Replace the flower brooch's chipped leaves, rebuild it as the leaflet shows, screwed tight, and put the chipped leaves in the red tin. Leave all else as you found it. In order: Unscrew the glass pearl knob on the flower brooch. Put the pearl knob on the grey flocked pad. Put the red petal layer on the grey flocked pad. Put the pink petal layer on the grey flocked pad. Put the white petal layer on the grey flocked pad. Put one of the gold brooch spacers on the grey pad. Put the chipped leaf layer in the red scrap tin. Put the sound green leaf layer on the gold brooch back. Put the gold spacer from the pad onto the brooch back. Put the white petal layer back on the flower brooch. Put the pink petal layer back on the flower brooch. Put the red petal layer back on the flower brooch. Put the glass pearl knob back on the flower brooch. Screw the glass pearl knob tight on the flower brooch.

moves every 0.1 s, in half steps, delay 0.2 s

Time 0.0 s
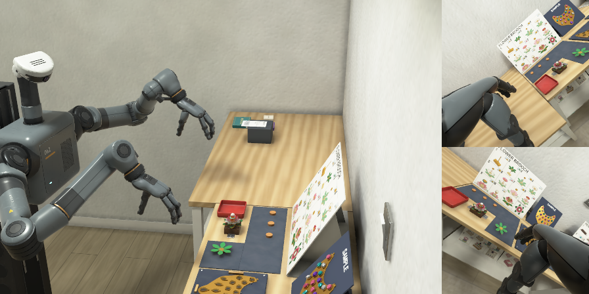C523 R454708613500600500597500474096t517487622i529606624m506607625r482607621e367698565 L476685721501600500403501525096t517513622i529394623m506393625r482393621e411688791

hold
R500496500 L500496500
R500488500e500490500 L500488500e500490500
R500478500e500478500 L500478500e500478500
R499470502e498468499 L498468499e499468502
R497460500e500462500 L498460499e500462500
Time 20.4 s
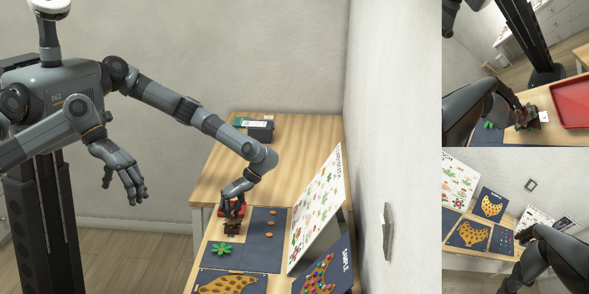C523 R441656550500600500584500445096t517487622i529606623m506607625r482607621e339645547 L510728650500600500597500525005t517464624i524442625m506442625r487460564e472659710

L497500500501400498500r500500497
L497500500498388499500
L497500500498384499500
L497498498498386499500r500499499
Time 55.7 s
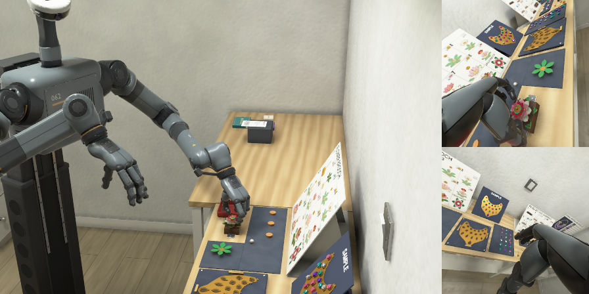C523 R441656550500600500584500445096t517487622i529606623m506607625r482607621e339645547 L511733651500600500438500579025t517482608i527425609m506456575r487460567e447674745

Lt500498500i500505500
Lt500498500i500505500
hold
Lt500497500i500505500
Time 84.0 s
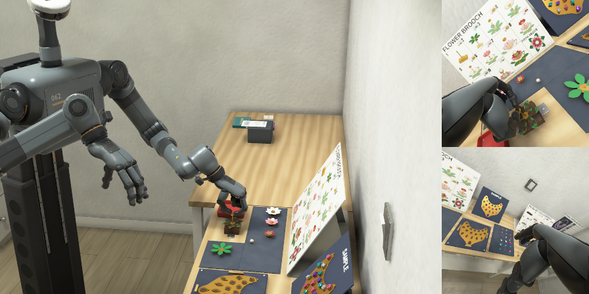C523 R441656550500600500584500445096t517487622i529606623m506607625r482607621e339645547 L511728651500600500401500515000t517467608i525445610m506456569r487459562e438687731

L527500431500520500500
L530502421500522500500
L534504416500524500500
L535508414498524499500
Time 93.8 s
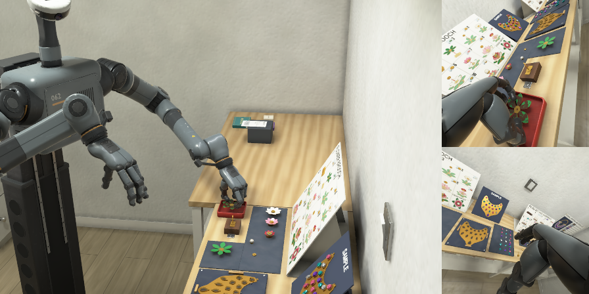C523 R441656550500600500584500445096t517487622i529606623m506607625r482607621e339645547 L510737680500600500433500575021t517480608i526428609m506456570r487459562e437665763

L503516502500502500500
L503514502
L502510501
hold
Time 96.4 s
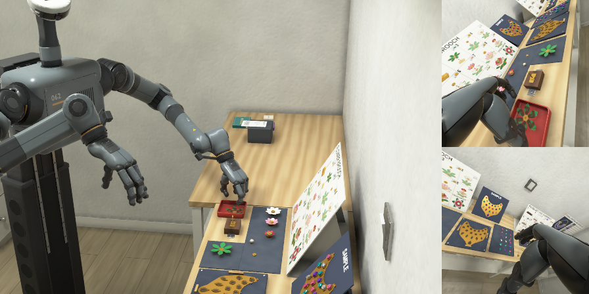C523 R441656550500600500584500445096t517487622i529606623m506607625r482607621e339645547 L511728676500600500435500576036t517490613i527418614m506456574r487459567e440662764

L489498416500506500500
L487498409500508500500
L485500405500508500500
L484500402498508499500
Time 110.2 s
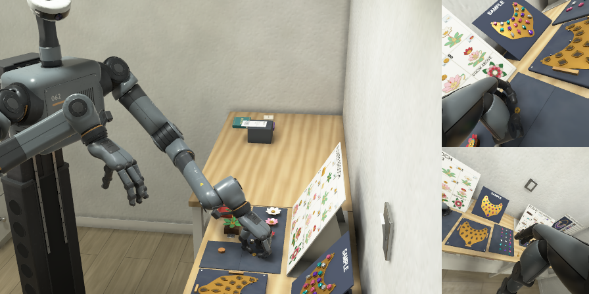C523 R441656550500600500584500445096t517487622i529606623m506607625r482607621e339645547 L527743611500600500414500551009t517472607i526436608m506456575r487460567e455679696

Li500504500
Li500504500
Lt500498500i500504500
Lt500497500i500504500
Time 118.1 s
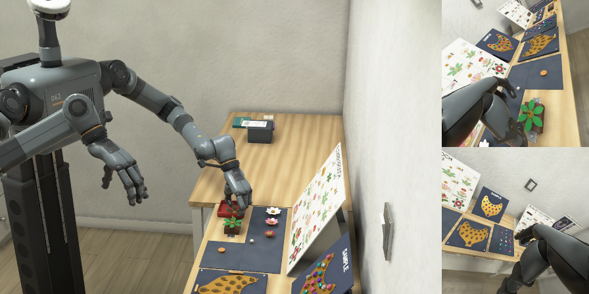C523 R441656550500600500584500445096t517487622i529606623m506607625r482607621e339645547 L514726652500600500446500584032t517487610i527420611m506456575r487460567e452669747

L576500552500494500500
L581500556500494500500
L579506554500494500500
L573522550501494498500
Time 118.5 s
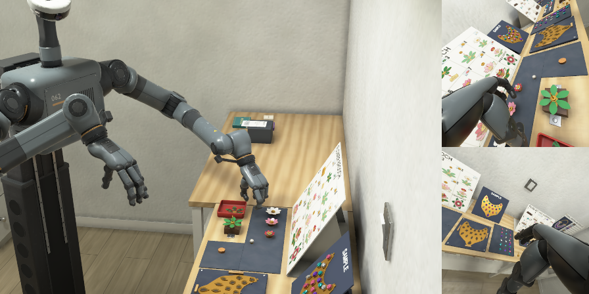C523 R441656550500600500584500445096t517487622i529606623m506607625r482607621e339645547 L529726662500600500442500582033t517488610i527420612m506456575r487460567e455665747

L563538543501494498500
L547540531
L529534521500496500500
L515518511
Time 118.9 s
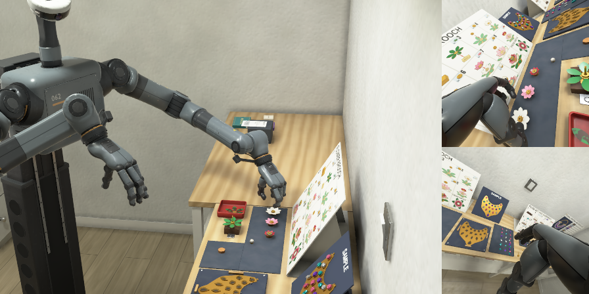C523 R441656550500600500584500445096t517487622i529606623m506607625r482607621e339645547 L544732672500600500439500579033t517488610i527420612m506456575r487460567e459664743

L503506502
hold
hold
L500508500
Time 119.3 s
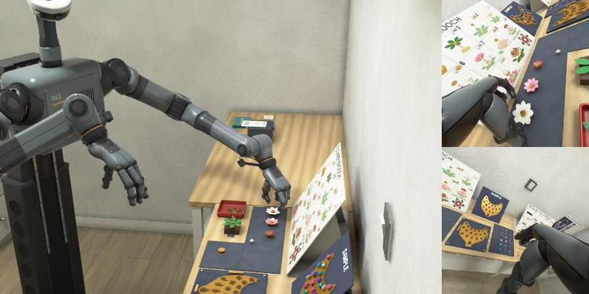C523 R441656550500600500584500445096t517487622i529606623m506607625r482607621e339645547 L547735674500600500438500579033t517488610i527420612m506456575r487460567e460665740

L500516500
L500518500
L498518499
L497516500
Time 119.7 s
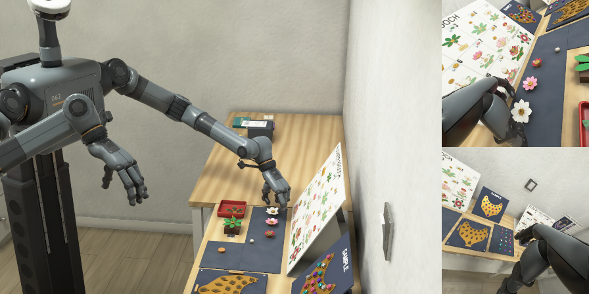C523 R441656550500600500584500445096t517487622i529606623m506607625r482607621e339645547 L547738674500600500438500578033t517488610i527420612m506456575r487460567e460665739

L499512502
hold
hold
hold
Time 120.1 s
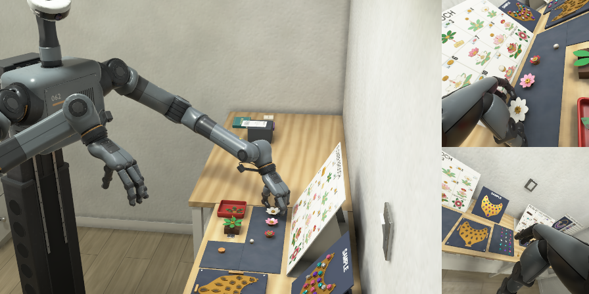C523 R441656550500600500584500445096t517487622i529606623m506607625r482607621e339645547 L547741674500600500438500579033t517488610i527420612m506456575r487460567e460667738

Lt500495498i499505497
hold
Lt500495498
Lt500497499i499504499
Lt500495500i499505500
Lt500496500
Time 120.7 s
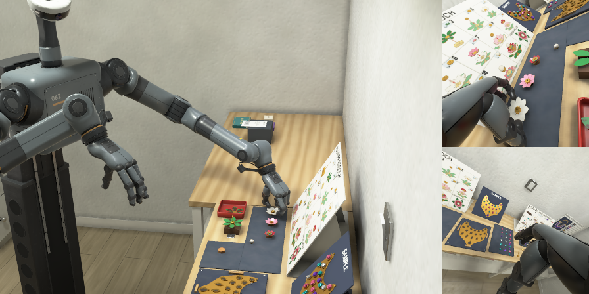C523 R441656550500600500584500445096t517487622i529606623m506607625r482607621e339645547 L547741674500600500438500579026t517483608i527425609m506456575r487460567e460667737

L500500500t500498500i499505500
Lt501500499i500502499
Lt501499499m500500498r500500498
Lt501497499i500503499m500500497r500500497
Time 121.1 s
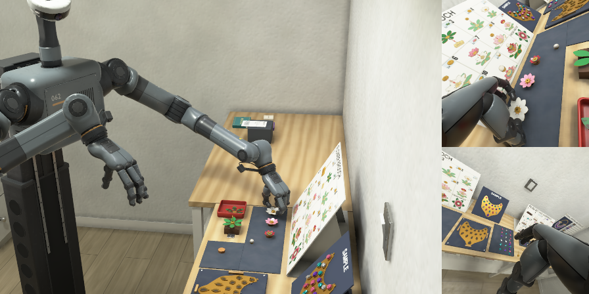C523 R441656550500600500584500445096t517487622i529606623m506607625r482607621e339645547 L547741674500600500438500579022t517481608i526428609m506456575r487460567e460667738

hold
Lm500500497r500500497
hold
hold
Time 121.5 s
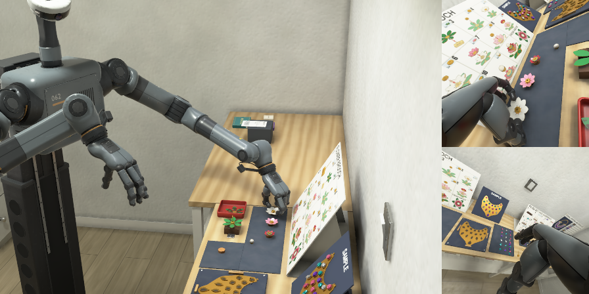C523 R441656550500600500584500445096t517487622i529606623m506607625r482607621e339645547 L547741674500600500438500579023t517481608i526428609m506456572r487460564e460667737

L500488500
L498474499501498498500
L489460492
L473452483500496500500
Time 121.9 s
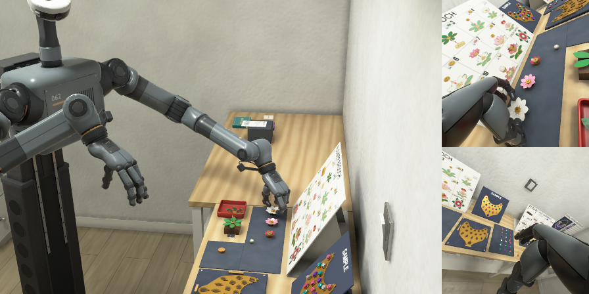C523 R441656550500600500584500445096t517487622i529606623m506607625r482607621e339645547 L547739674500600500438500578023t517481608i526428609m506456570r487460562e460666738

L455452470498492499500
L436464459500490500500
L425482451500488500500
L419494444499488502500
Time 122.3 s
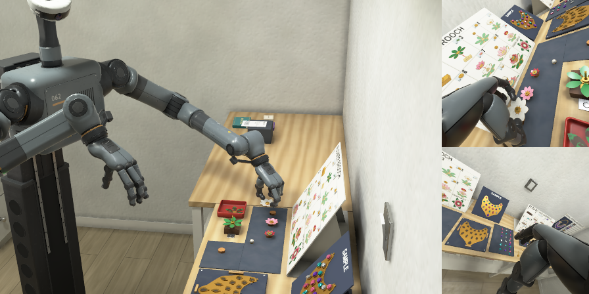C523 R441656550500600500584500445096t517487622i529606623m506607625r482607621e339645547 L539729669501600500434501575023t517481608i526428609m506456570r487460562e457665744

L417500445499488502500
L420500447500488500500
L429502454500490500500
L444502462502492501500
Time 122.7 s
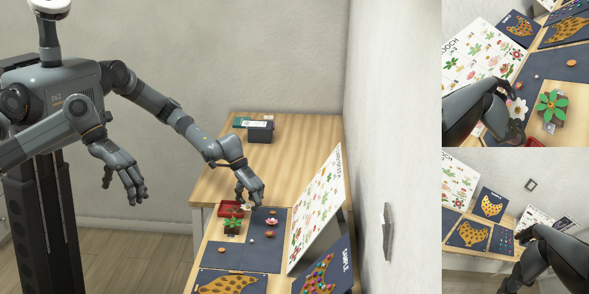C523 R441656550500600500584500445096t517487622i529606623m506607625r482607621e339645547 L522728658501600500427501569022t517481608i526428609m506456570r487460562e450671746

L463502476502494501500
L481502489
L494504495
L498504499
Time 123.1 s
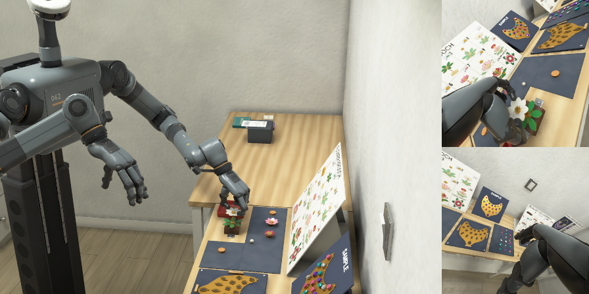C523 R441656550500600500584500445096t517487622i529606623m506607625r482607621e339645547 L511728651501600500423500564022t517481608i526428609m506456570r487460562e445677744

hold
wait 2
L502502501
L502506501
L500508500
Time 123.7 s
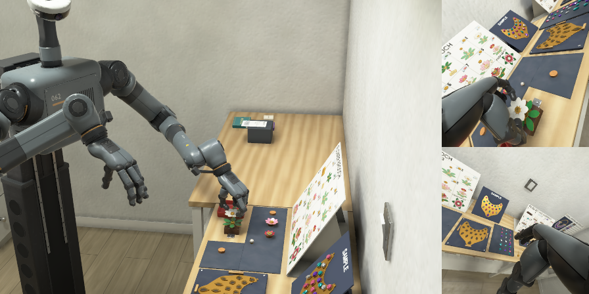C523 R441656550500600500584500445096t517487622i529606623m506607625r482607621e339645547 L511728651500600500423500564022t517481608i526428609m506456570r487460562e445677744

L500510500
L500510500
L500510500
L500510500
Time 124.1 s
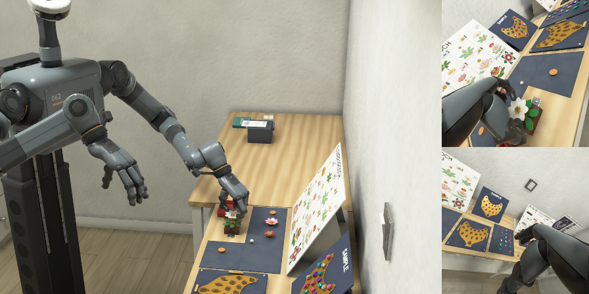C523 R441656550500600500584500445096t517487622i529606623m506607625r482607621e339645547 L511730651500600501423500564022t517481608i526428609m506456570r487460562e445678743

L500510500
L500510500
L500510500
L500510500
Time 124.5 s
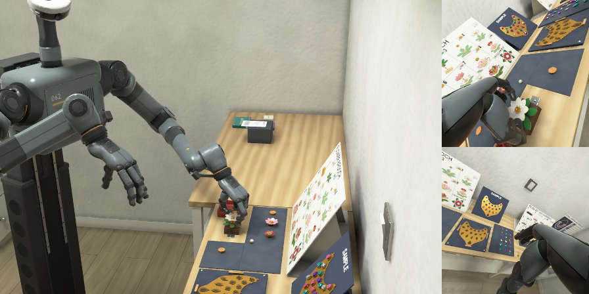C523 R441656550500600500584500445096t517487622i529606623m506607625r482607621e339645547 L511733651500600500423500564022t517481608i526428609m506456570r487460562e444678743

L500510500
L499510502
L499510502
L500508500
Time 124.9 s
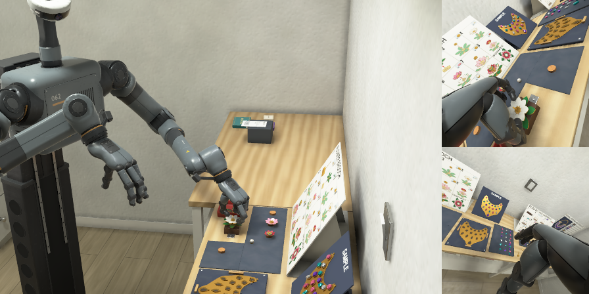C523 R441656550500600500584500445096t517487622i529606623m506607625r482607621e339645547 L511735651500600500423500564022t517481608i526428609m506456570r487460562e444679742

L500500500
hold
hold
hold
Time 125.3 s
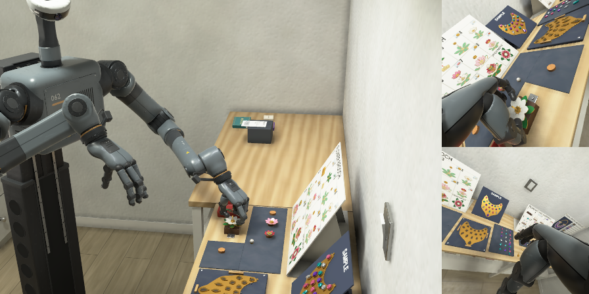C523 R441656550500600500584500445096t517487622i529606623m506607625r482607621e339645547 L511736651500600500423500564022t517481608i526428609m506456570r487460562e443679742

hold
hold
L500500500
Lt500499500i500502499m500500499
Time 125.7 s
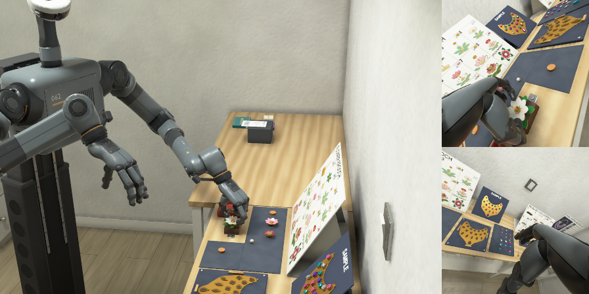C523 R441656550500600500584500445096t517487622i529606623m506607625r482607621e339645547 L511736651500600500423500564022t517481608i526428609m506456570r487460562e443679742

Lt500499500i500501500m500501500
Lt500501500i500499500m500500501
Lt500502500i500498500m500500501
Lt500503500i500497500
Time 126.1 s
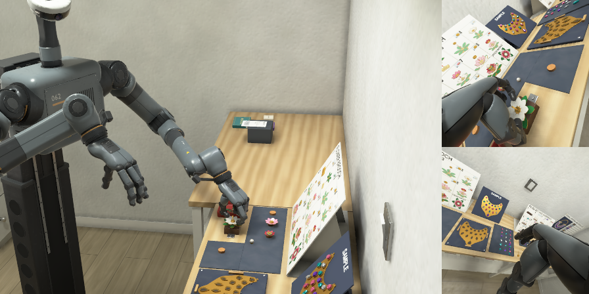C523 R441656550500600500584500445096t517487622i529606623m506607625r482607621e339645547 L511736651500600500423500564022t517481608i526428609m506456570r487460562e443679742

Lt500504500i500495500r500500501
Lt500506504i501493504m500500502r500500502
Lm500500503r500500503
Lm500500503r500500503
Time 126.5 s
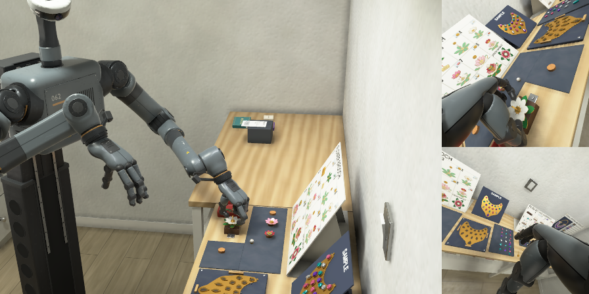C523 R441656550500600500584500445096t517487622i529606623m506607625r482607621e339645547 L511736651500600500423500564027t517484608i527425609m506456570r487460562e443679742

Lm500500502
Lm500500502r500500502
hold
hold
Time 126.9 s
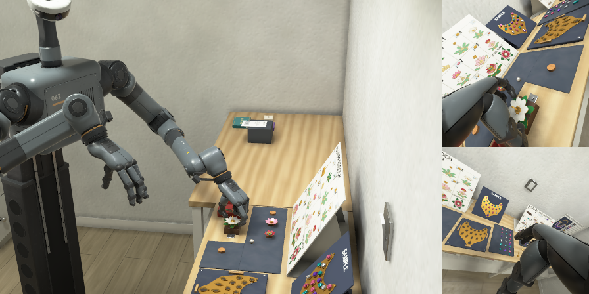C523 R441656550500600500584500445096t517487622i529606623m506607625r482607621e339645547 L511736651500600500423500564034t517489612i527419613m506457574r487460566e443679742

L500484500
L500468500
L502458501
L509458501500498500500
L529472504500494500500
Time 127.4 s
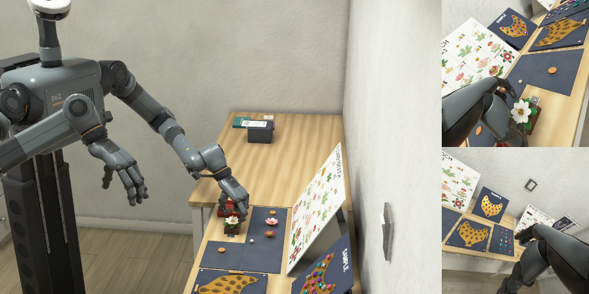C523 R441656550500600500584500445096t517487622i529606623m506607625r482607621e339645547 L511731651500600500423500564034t517489612i527419613m506456575r487460567e444678743

L553490509499492502500
L578500514500488500500
L593504518500486500500
L596520517500486500500
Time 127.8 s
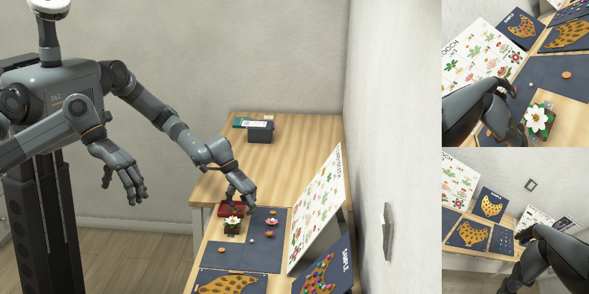C523 R441656550500600500584500445096t517487622i529606623m506607625r482607621e339645547 L519726652500600500420500561034t517489612i527419613m506456575r487460567e447676742

L589534517500486497500
L568538515500488497500
L547536509501492498500
L524522505
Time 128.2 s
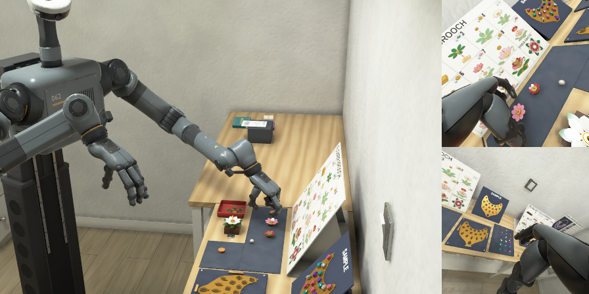C523 R441656550500600500584500445096t517487622i529606623m506607625r482607621e339645547 L540731656500600500414500552034t517489612i527419613m506456575r487460567e454675733

hold
L499500502
hold
Lt500497496i500503496
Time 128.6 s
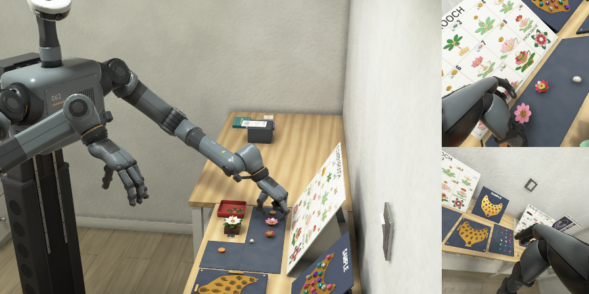C523 R441656550500600500584500445096t517487622i529606623m506607625r482607621e339645547 L544735657500600501413500550034t517489612i527419613m506456575r487460567e456675728

L500508500t500498500i500502500
L500518500t500497500i500503500m500500497r500500498
L500520500497498500500t500499500i500500499m500499500r500501500
L499516502t500498499i500502498m500500499r500500499
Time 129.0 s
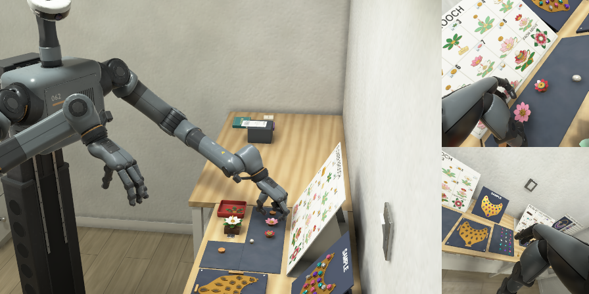C523 R441656550500600500584500445096t517487622i529606623m506607625r482607621e339645547 L544737657500600501413500550031t517487610i527421612m506456575r487460567e456675728

L499514502500500500500m500500498r500499498
L500512500m500500497r500500497
Lt500502500i500499500m500500502r500500501
L500502500t500499500i500501500m500500501r500500501
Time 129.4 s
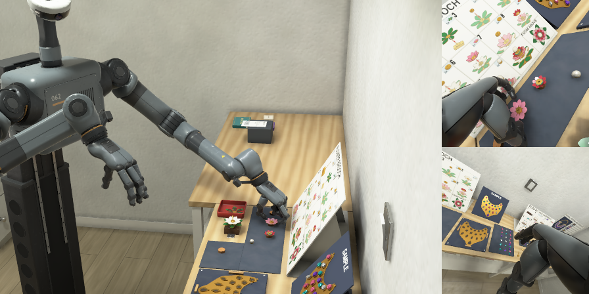C523 R441656550500600500584500445096t517487622i529606623m506607625r482607621e339645547 L544740657500600500413500549029t517485610i527423611m506456573r487459565e455677727

Lm500500499r500499500
Lt500499500m500500497r500500497
Lt500500498i500500499m500500502r500500502
Lt500498497i500502498
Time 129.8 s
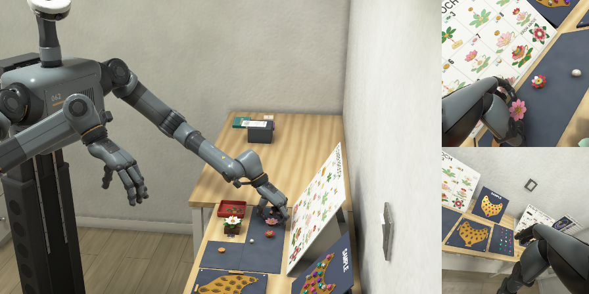C523 R441656550500600500584500445096t517487622i529606623m506607625r482607621e339645547 L544741657500600500413500549028t517484610i527423611m506456572r487459565e455677727

Lt500498498r500500503
Lt500497499i500505499
Lt500495500i500505500
Li500505500
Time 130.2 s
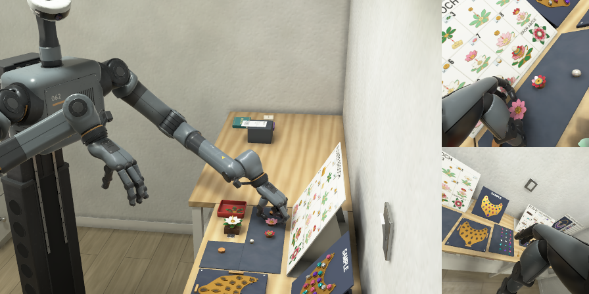C523 R441656550500600500584500445096t517487622i529606623m506607625r482607621e339645547 L544741657500600500413500549025t517483608i527425609m506456575r487460567e455677727

Li500505500
Lt500498500i500505500
Lt500499500i500505500
Lt500500499i500501499m500500499r500500499
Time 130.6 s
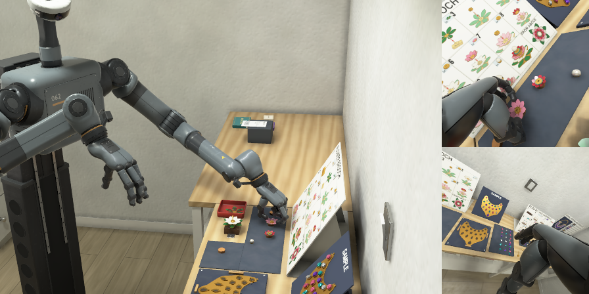C523 R441656550500600500584500445096t517487622i529606623m506607625r482607621e339645547 L544741657500600500413500549018t517479608i526431609m506456575r487460567e455677727

Lm500500497r500500497
Lt501497499i500503499
Lm500500497r500500497
Lt500497500m500500497r500500497
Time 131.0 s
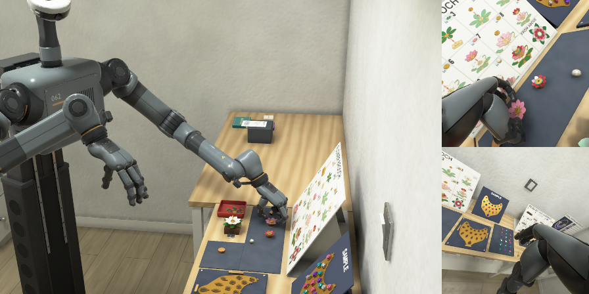C523 R441656550500600500584500445096t517487622i529606623m506607625r482607621e339645547 L544741657500600500413500549019t517479607i526432608m506456573r487459565e455677727

hold
L500500500
L500490500
L497476500
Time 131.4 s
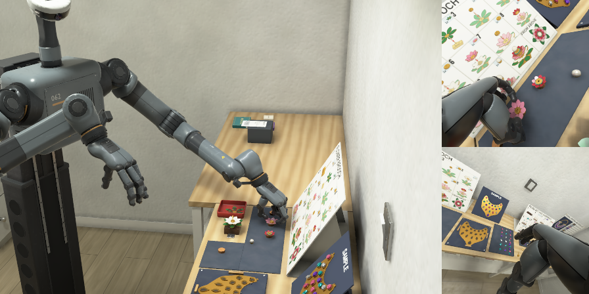C523 R441656550500600500584500445096t517487622i529606623m506607625r482607621e339645547 L544741657500600500413500549018t517478608i526432609m506456570r487459562e455677727

L485460497500496500500
L466452493500492500500
L441454490500486500500
L422462486500482500500e467516528
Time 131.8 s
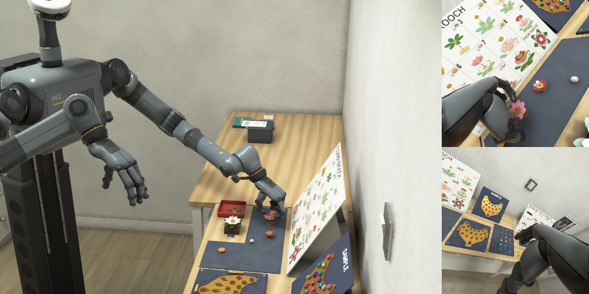C523 R441656550500600500584500445096t517487622i529606623m506607625r482607621e339645547 L542734656500600500412501547018t517478608i526432609m506456570r487460561e455676729

L408478483502478501500
L406494484502476501500
L414500485500480500500
L429500486500484500500
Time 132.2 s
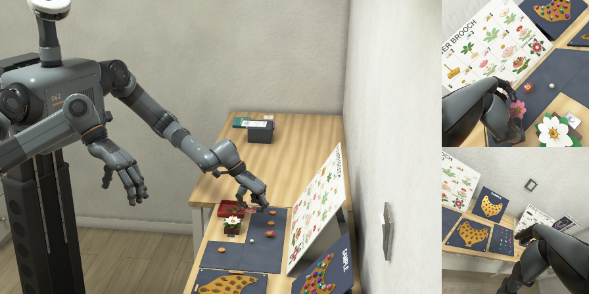C523 R441656550500600500584500445096t517487622i529606623m506607625r482607621e339645547 L524727654501600500406501534018t517478608i526432609m506456570r487460561e448680735

L453504491502488501500
L478504496
L492504497
L498504499
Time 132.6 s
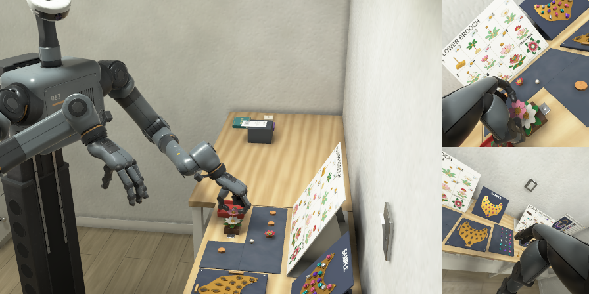C523 R441656550500600500584500445096t517487622i529606623m506607625r482607621e339645547 L511728651501600500403501523018t517478608i526432609m506456570r487460561e439685735

hold
hold
hold
L500502500
L501506498499500502500
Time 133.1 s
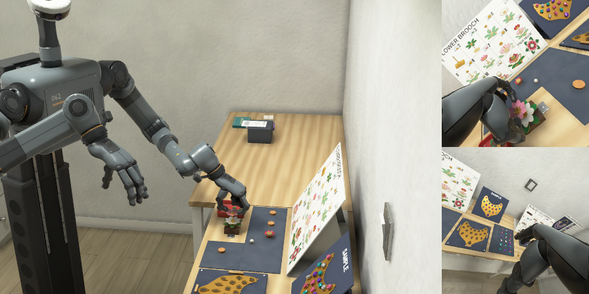C523 R441656550500600500584500445096t517487622i529606623m506607625r482607621e339645547 L510728651501600500403500523018t517478608i526432609m506456570r487460561e439686735

L501510498
L500510500
L499510502
L499510502
